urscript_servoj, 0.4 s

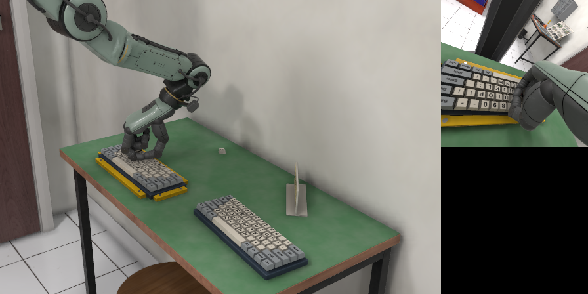R joints -36 36 30 18 -100 -152, 406 294 21, -3 -1 -100, -99 -11 3, 0, tips 22 49 125, 26 63 126, 8 52 81, -13 48 72. Torso joints 789. Base. Camera 506 -1042 650, 6 91 -41, 100 -7 1
servoj([-0.6269, 0.6253, 0.5215, 0.3200, -1.7519, -2.6603])
rq_move(255)
set_thumb([0.022, 0.049, 0.125])
set_index([0.026, 0.063, 0.126])
set_middle([0.008, 0.052, 0.081])
set_ring([-0.013, 0.048, 0.072])
set_torso([0.789])
set_base([0.000, 0.000, 0.0000])

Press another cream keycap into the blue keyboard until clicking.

servoj([-0.6267, 0.6025, 0.5576, 0.3222, -1.7631, -2.6615])
set_thumb([0.023, 0.045, 0.127])
set_index([0.025, 0.067, 0.130])
set_middle([0.008, 0.052, 0.082])
set_ring([-0.013, 0.048, 0.074])
set_torso([0.787])
set_base([0.000, 0.000, 0.0001])
